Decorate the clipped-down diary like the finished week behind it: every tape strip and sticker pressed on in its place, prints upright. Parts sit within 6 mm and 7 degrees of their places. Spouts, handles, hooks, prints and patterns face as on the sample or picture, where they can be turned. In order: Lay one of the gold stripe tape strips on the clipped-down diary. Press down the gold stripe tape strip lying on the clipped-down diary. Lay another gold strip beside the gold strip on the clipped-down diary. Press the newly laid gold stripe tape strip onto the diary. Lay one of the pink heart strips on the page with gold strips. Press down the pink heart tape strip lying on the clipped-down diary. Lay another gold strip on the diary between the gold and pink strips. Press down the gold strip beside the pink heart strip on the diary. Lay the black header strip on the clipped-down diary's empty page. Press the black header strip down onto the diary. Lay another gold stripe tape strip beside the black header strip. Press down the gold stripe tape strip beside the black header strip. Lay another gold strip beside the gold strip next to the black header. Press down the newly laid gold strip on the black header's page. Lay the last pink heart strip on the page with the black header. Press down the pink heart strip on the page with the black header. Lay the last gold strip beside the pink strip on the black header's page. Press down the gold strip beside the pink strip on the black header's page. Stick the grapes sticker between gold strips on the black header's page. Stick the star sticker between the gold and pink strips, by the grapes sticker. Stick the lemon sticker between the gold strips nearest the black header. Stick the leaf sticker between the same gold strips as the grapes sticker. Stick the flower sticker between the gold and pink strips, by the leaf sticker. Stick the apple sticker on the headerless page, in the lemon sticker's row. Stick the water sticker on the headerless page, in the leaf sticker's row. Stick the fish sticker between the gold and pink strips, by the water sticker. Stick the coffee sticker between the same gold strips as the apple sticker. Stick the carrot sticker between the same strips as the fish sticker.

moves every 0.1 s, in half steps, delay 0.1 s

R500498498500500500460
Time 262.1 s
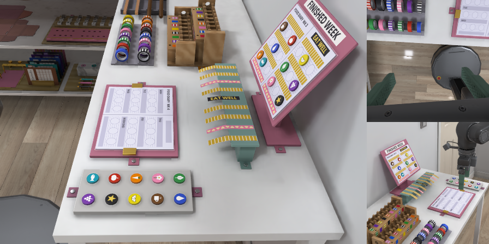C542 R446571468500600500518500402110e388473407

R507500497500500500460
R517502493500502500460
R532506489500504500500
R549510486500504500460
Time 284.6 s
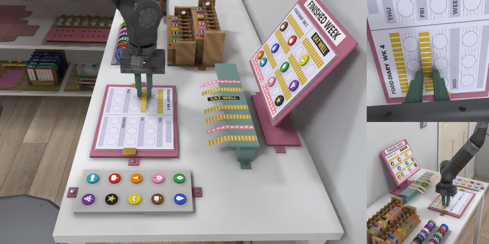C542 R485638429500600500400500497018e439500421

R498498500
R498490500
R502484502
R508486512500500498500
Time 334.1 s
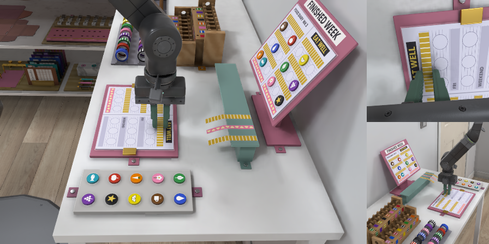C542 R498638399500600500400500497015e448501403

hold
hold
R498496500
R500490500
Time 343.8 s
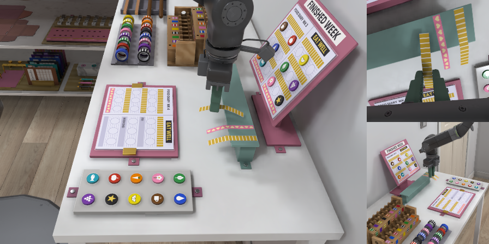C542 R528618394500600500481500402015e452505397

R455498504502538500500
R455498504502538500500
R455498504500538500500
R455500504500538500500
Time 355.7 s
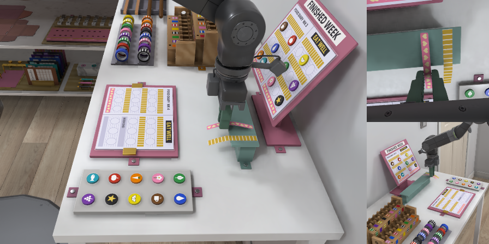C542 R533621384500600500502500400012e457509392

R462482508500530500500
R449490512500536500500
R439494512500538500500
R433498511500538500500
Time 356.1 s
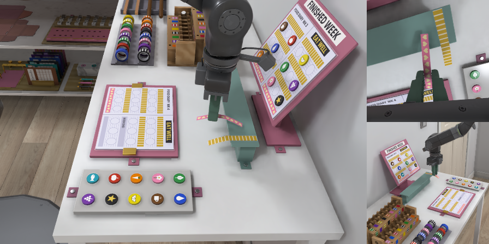C542 R526618386500600500481500402012e452503393

R431498513500538500500
R433498513500538500500
R433500513500538500500
R433504513500538500500
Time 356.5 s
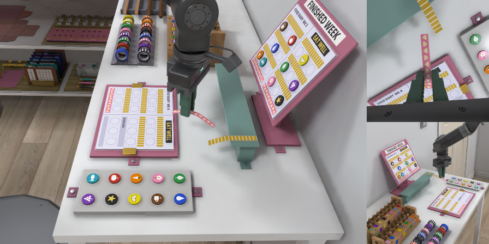C542 R511617389501600500454500411012e443495394

R433508513500538500500
R433514513502540502500
R435518511502540500500
R435524513500538500500
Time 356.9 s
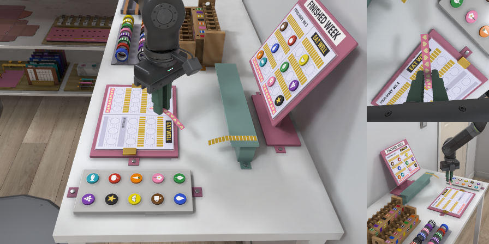C542 R497620391500600500430500429012e437490396

R433526513500538500500
R433528513500538500500
R433528513500538500500
R433526513500538500500
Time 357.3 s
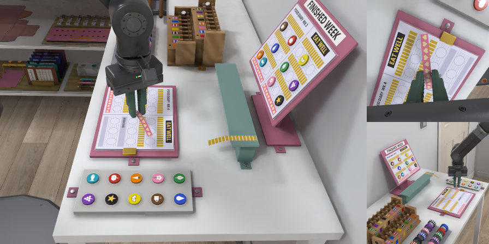C542 R483625394500600500412500452012e433488398

R435524511500538500500
R441518510500538500500
R450512508502538500500
R462506506502530500500
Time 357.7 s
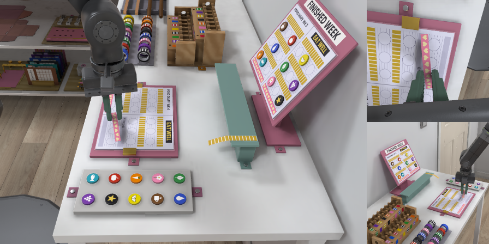C542 R469631397500600500402500479012e431488402

R475502504500522500500
R487500502500512500500
hold
hold
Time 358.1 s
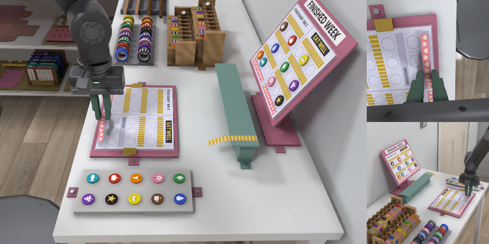C542 R464632398500600500400500496012e430487403

hold
hold
R498510500
R498520500
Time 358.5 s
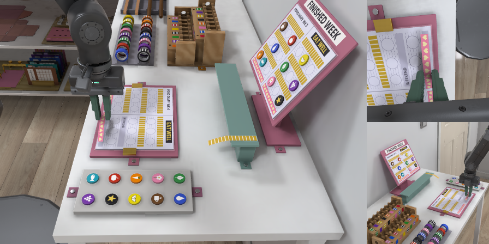C542 R464632398500600500400500496012e430487403

R498524500
R498522500
R498516500
R498510500500500500510
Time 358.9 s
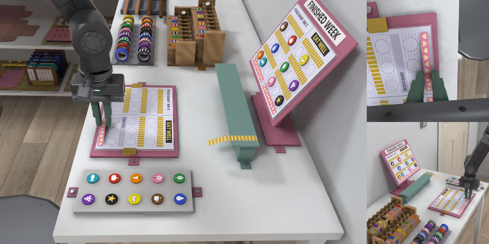C542 R464637398500600500400500496012e434490405

R498506500500500500507
hold
hold
hold
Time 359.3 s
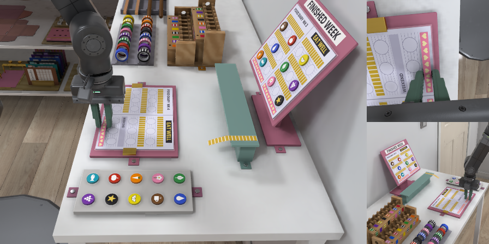C542 R464638398500600500400500496022e435491405

hold
hold
R500490500
R502484502
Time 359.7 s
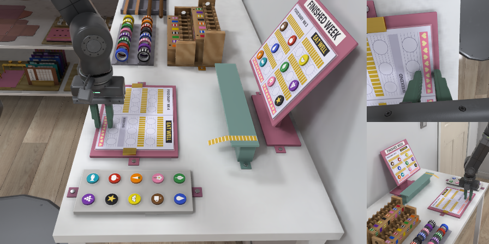C542 R464638398500600500400500496019e436492405

R506486511500500498500
R513492520499500496500
R514500523
R511508518500500498500
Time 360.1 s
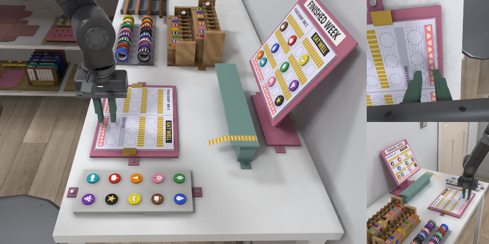C542 R466636401502600500400502496019e433490406

R505514509
R502516502
R498514500
R498512498
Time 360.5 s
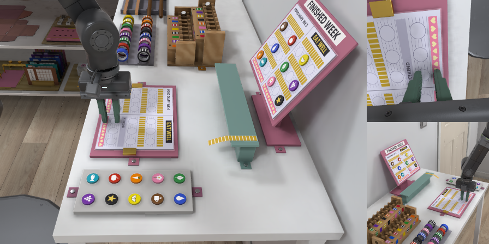C542 R467638403502600500400502496019e436492408

R498504498
R499496496
R499490480
R500486462
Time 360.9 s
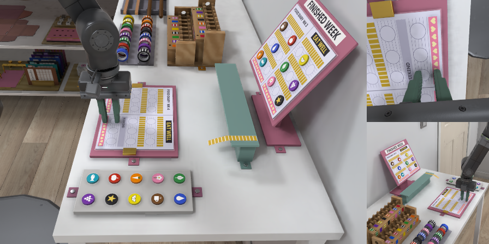C542 R467638402502600500400502496019e435492408

R500492455
R498502463
R499510480
R499514494
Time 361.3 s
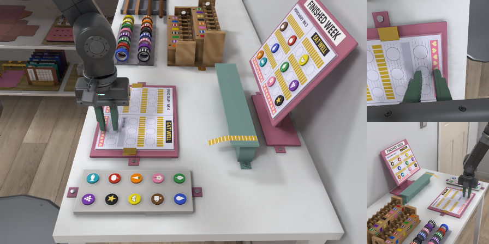C542 R467637394502600500400502496019e436491402

R498514500
R498510500
R500504500
R499494496
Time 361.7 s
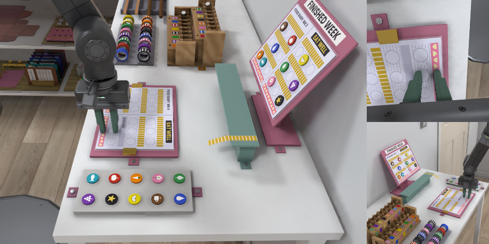C542 R467638394502600500400502496019e438492402

R499488480
R500486462
R499494457
R498502465
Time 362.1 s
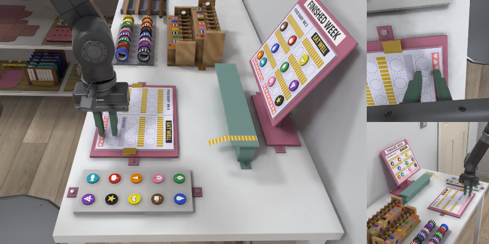C542 R468637388502600500400502496019e437491399

R499510480
R499514494
R498512500
R498510502
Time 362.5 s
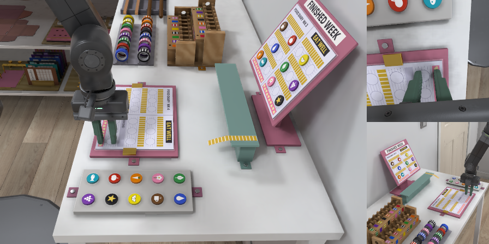C542 R468638385502600500400502496019e439492396

R500514502499500504500
R500516502500500510500
R498516502499500504500
R498516502501500496500
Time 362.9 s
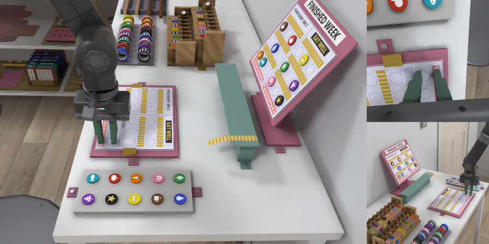C542 R468639385498600500400498496018e440493396

hold
hold
R498500502
R498482500500498500504
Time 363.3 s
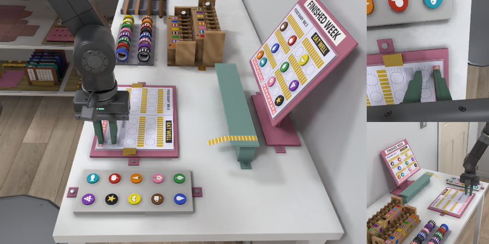C542 R468639385500600500400500496018e440493396

R506460499500488500500
R516448499500474498500
R529452495500466498500
R542456493500462500500
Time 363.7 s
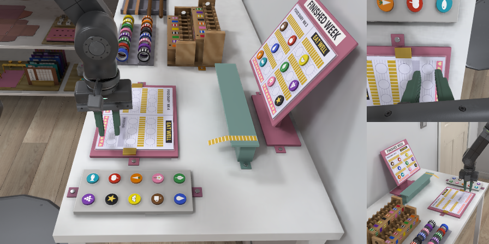C542 R470631385500600500401500483023e434488394

R554460491500462500500
R562466492500462500500
R566470491500462500500
R566474491498460500500
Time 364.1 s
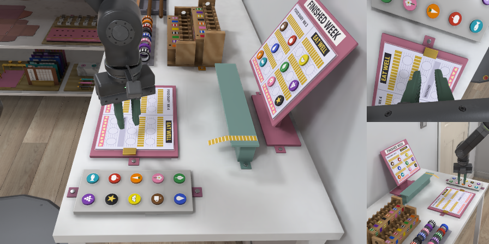C542 R483622383500600500410500456023e432487392

R566478491498460500500
R566480491500462500500
R567484489500462500500
R565490489500462500500
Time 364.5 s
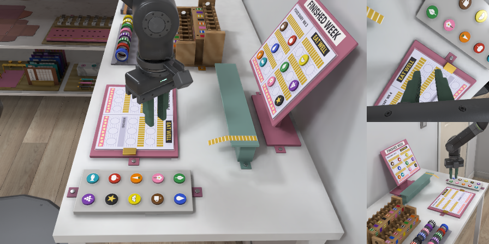C542 R498618381500600500427500431023e436489390

R564494491500462498500
R566498491500460498500
R566500491500460500500
R564502491500462500500
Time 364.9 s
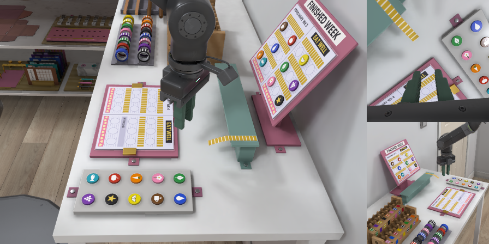C542 R513617378500600500451500413023e444495389

R564502491500462498500
R564504491500462498500
R556504491500462500500
R544504493500462500500
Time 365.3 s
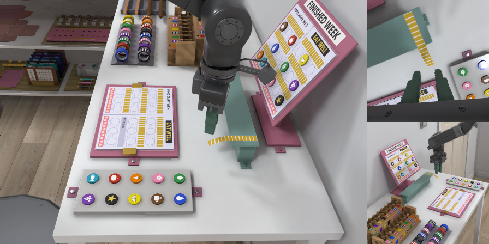C542 R527618376500600500478500402023e452503388

R531502495500464498500
R519500497500470498500
R508500499500482500500
hold
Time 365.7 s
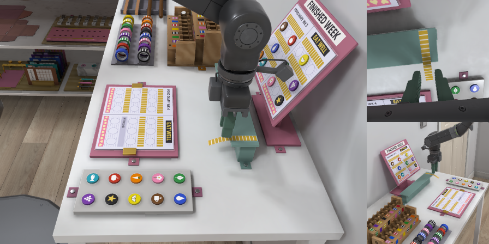C542 R533619375500600500502500400023e457508387

hold
hold
R496508499
R496518501
R498522502
